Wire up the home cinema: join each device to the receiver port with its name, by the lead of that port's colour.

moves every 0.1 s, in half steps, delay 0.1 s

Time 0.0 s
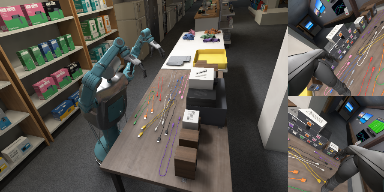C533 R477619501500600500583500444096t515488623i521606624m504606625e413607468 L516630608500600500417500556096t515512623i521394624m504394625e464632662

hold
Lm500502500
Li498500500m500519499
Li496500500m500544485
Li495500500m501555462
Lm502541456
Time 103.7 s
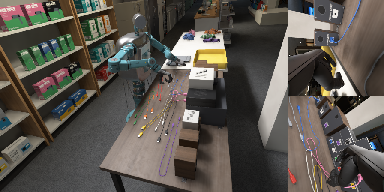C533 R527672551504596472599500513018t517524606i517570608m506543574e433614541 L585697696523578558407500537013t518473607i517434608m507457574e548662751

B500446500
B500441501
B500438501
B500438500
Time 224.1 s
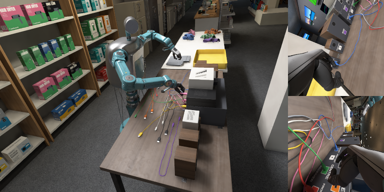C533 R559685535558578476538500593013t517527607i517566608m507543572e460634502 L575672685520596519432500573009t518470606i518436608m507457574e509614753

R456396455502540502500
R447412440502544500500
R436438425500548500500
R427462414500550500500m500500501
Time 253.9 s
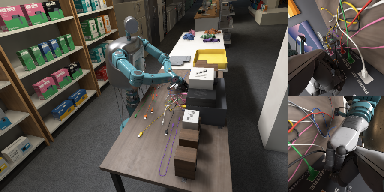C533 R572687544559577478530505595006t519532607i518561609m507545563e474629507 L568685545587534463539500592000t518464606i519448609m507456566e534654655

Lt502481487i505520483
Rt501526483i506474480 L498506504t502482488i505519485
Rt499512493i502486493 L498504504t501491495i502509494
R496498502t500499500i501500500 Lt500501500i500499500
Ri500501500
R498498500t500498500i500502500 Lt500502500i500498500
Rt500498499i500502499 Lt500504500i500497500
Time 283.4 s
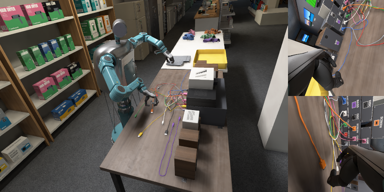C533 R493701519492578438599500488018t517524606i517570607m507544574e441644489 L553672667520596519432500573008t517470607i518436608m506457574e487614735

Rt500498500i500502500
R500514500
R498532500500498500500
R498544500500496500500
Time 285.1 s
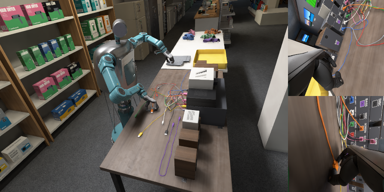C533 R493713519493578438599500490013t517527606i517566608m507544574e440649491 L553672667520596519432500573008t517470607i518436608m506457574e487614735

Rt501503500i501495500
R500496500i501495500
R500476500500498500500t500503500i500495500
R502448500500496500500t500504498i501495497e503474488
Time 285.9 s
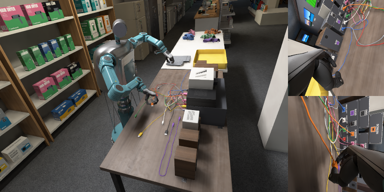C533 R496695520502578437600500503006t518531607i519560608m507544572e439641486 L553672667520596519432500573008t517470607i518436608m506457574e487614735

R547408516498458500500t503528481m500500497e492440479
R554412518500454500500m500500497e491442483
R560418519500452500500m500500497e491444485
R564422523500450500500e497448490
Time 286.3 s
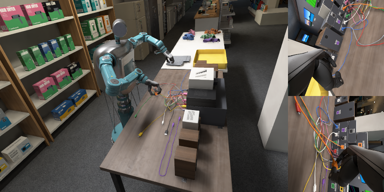C533 R507675524521578441594500534006t519532607i518561609m507544568e438628482 L553672667520596519432500573008t517470607i518436608m506457574e487613735

R568426525500450500500m500500497e501452492
R570428524502448500500
R574430524502450500500m500500497
R576432526500450500500
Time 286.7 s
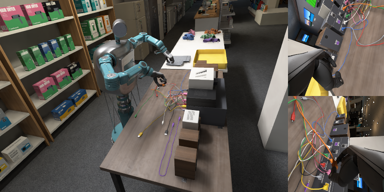C533 R523659530541578453575500566006t519532607i518561609m507544565e438618481 L553672667520596519432500573008t517470607i518436608m506457574e487614735

R579436528500452500500
R581442528500456500500
R585454529502462500500
R585468531502468500500
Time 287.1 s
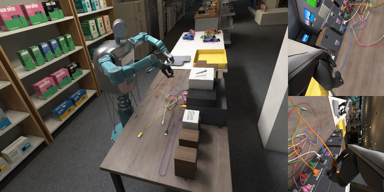C533 R540646536555578469549501587006t519532607i518561609m507544563e447610484 L553672667520596519432500573008t517470607i518436608m506457574e487614735

R572486526500476498500
R554500520500484498500
R527506510500492500500
hold
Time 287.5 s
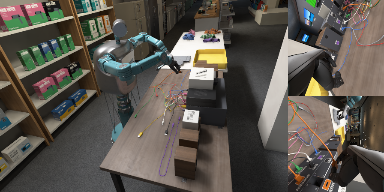C533 R554644542559578479534500594005t519532607i518561609m507544563e459609491 L553672667520596519432500573008t517470607i518436608m506457574e487614735

hold
R500500500500500498500
hold
hold
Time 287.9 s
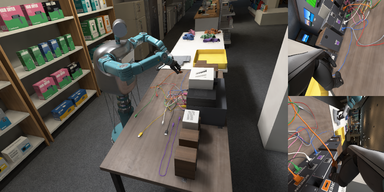C533 R555644542559578479534500594005t519532607i518561609m507544563e460609492 L553672667520596519432500573008t517470607i518436608m506457574e487614735

hold
R507506487498498502500 L499486486502502498500t499506500i499494500
R516514477496496504500e504500504 L498472470504506496500t499512501i498489499
R523518468496496504500 L498458454505510494500t498516503i498486501
R525520466498496502500 L499448444507514491500t499511502
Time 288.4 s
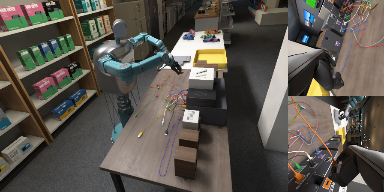C533 R556645540559578479533502595005t519532607i518561609m507544563e460609492 L553669664522596519433500575016t517475607i517431608m506457574e489614734

R523524468498494502500 L499438436509520487500i499494502
R522524472496494502500 L496432428511524485500
R518526480496498502500 L496430424512528481500e562508453
R515524489496500502500 L495434420512530479500
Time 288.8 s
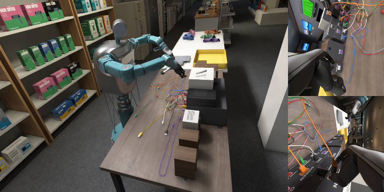C533 R561650533558579479529504596005t519532607i518561609m507544563e463613494 L553657651533592522444500583032t516486609i515420610m506457574e499618728

R514516495 L495444414510532477500
R514506495 L496458408510532475500
R512502495 L496476402510534473500
R510500497 L496490396508534473500
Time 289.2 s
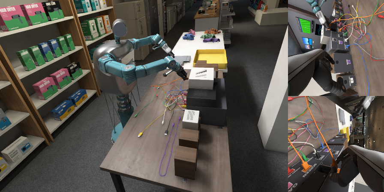C533 R565654531557579478529506596005t519532607i518561609m507544563e465614496 L553644632553583520465500594032t516486609i515420610m506457574e513620715

R506500500 L496496396504536472500
R506498498 L496500396502536472500e535514435
R504496498504500498500 L494502398502536472500
R504496500508500497500 L494500396500534472500
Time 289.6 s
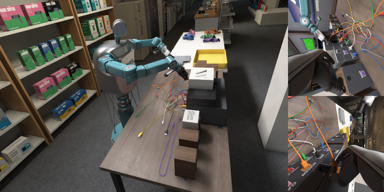C533 R566654531557579478529506596006t519532607i518561609m507544563e467614497 L553642609572569507490500600032t516486609i515420610m506457574e523624700

R502500502502500500500t500527480m500501499 L496500396498534472500
R502504502494500502500 L496502398496532474500
R502504500490500503500 L496502398494530476500
R500502496490500503500 L496502398494528476500
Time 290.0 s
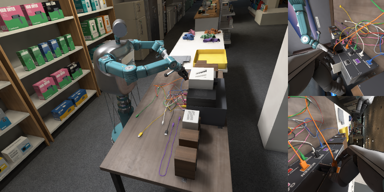C533 R566654531557579479529505596006t519532607i518561609m507545562e467615497 L552642586584553487515500599033t516486609i515420610m506457574e528628685

R500500494498500500500 L496504398494526478500
R502496494506500498500 L498506402495524482500e503510436
R504496496i507471477 L499508412495520486500e501508442
R504498500 L498510424495514490500e498508446
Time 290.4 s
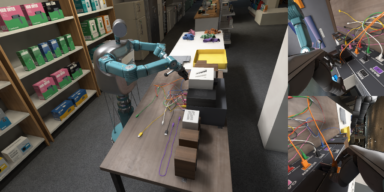C533 R566654531557579477528507596006t518532607i518561609m507545562e467615497 L552642564587539469534499594033t516486609i515420610m506457574e529631671

R504500500 L499510440
R504500500 L498506454
L500506476
hold
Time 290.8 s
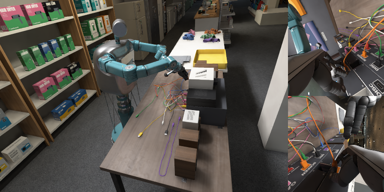C533 R566654531557579478529506596006t519532607i518561609m507545562e467615497 L551643550586535463539500592033t516486609i515420610m506457574e529632660

hold
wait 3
L502500500
hold
hold
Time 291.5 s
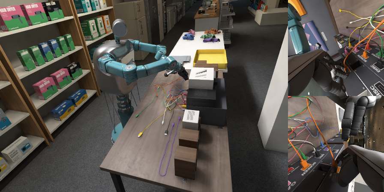C533 R566654531557579478529506596006t519532607i518561609m507545562e467615497 L552644549586535463539500592033t516486609i515420610m506457574e529633659

L502500500
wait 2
L498502480498500500500t500495498i501505498
L497506460
L498512446
L506518445i500504500
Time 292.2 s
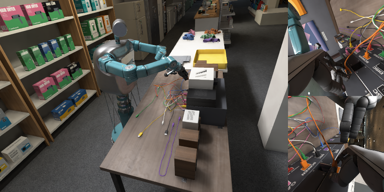C533 R566654531557579478529506596006t519532607i518561609m507545562e467615497 L551644545586534463539501592027t516482608i516424608m506457574e528633655

L519524456t501496499i501505500
L527526468i501505500
L530526477i501505500
L529522486t500498500i500505500
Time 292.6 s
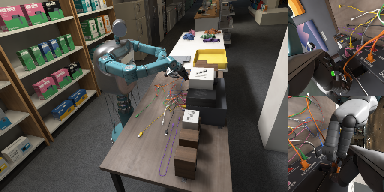C533 R566654531557579478529506596006t519532607i518561609m507545562e467615497 L555648535586534463539501592021t517479606i517429608m506457574e526635646

L523516492i500505500
L516512495t500497500i500505500
L508506497t501496500i501505500
Lt501496500i501505500
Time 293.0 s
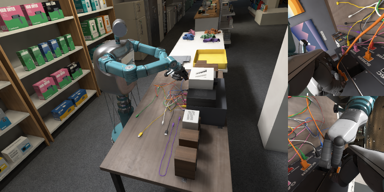C533 R566654531557579478529506596006t519532607i518561609m507545562e467615497 L560652533586534463539501592015t517476606i517435608m506457574e525635644

L502500500t501496500i501505500
Lt500496500i500505500
L504500498t500496500i500505500
R506500500 L506500498t500496500i500506500
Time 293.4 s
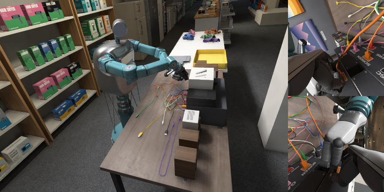C533 R566654531557579478529506596006t519532607i518561609m507545562e467615497 L560652533586534463539501592007t518471607i518441608m506457574e525635644

L506500498t500496500i501506500
R506500498 L508502497t500496500i501505499
R506500498 L508502497t500496500
R508500497 L508500497t500496500i500501500
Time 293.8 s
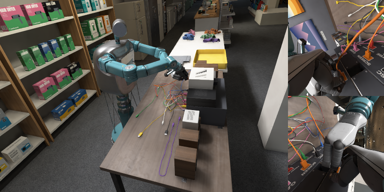C533 R567654531557579478529506596006t519532607i518561609m507545562e467615498 L561652532586534463539501592000t517466607i519447608m506457574e525635643

L510500499t500499500
R508500497 L510502497t501492495i502509495m500500498
R508502497 L512502497t501494496i501507496m500500497
L512502497
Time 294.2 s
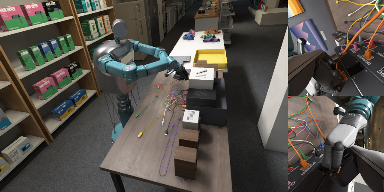C533 R567654530557579478529506596006t519532607i518561609m507545562e467615498 L562652532586534463540501592000t518465607i519448608m506457574e525635643

L512502499m500500498
R508502497 Lt501492496i502507496m500500498
Li502508496
Rt499527480i506471476
